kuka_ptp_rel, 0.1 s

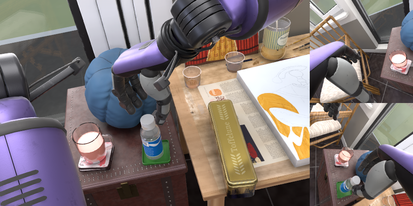R joints 63 22 -76 100 -156 84 -107, 789 -50 742, 3 1 -100, 100 -1 3, 63, tips 26 37 218, 37 126 220, 7 126 220, -22 127 213, -48 130 191. L joints 42 13 -27 92 12 -87 27, 899 228 782, 0 0 -100, -100 0 0, 168, tips 26 18 216, 37 -182 218, 7 -183 219, -22 -184 213, -49 -181 180. Torso joints 416. Camera 384 345 1305, 49 -53 -69, -81 -58 -13

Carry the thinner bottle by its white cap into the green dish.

R: PTP_REL {A1 0.85, A2 0.48, A3 0.60, A4 1.39, A5 1.07, A6 1.34, A7 -0.12}
R: GRIP(62.3)
